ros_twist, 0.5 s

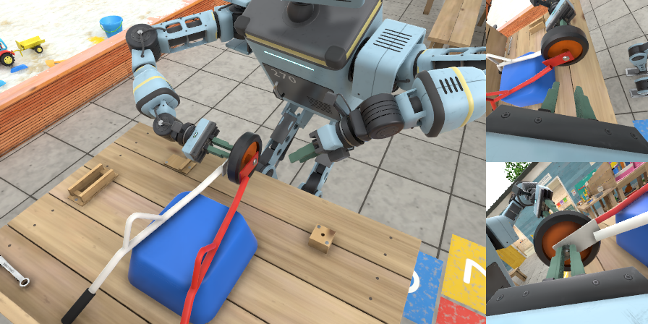R 474 29 135, -16 99 -1, 91 15 -38, 12. L 433 208 196, 30 -64 -70, -84 17 -51, 30. Base. Camera 972 479 758, -55 -45 -70, -63 77 0

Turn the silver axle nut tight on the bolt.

right_twist: {linear: {x: 0.000, y: 0.000, z: -0.001}, angular: {x: 0.03, y: -0.20, z: 0.01}}
right_gripper: {position: 0.024}
left_twist: {linear: {x: 0.000, y: 0.000, z: 0.000}, angular: {x: 0.00, y: 0.00, z: 0.00}}
left_gripper: {position: 0.030}
cmd_vel: {linear: {x: 0.000, y: 0.000}, angular: {z: 0.000}}
